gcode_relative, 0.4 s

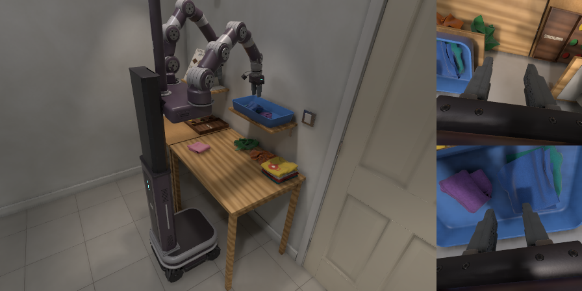R 554 -42 459, 14 0 -99, 0 100 0, 39. L 424 220 529, 13 -1 -99, 0 100 -1, 47. Base. Camera -487 -1174 951, 48 72 -50, 84 -54 2

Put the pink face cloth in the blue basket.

T1 G91 G1 X23.7 Y-0.1 Z-50.5 A0.0 B0.8 C0.0 S35.8
T2 G91 G1 X-0.5 Y0.0 Z0.2
